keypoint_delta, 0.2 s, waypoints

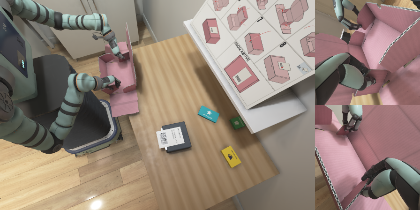R -224 706 400, 11 99 5, 81 -12 58, 14, tips 11 24 105, 18 51 105, 4 52 105. L -203 716 605, 32 94 13, -37 0 93, 0, tips 14 -34 104, 17 -43 106, 4 -43 104. Base. Camera 1506, 1 92 39, 100 -1 0

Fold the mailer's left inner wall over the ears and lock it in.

R519465475510499505500498503t503502500i500500500m500500500 L500500499501501501501501501t504475487i499518492m500506497 B500501500
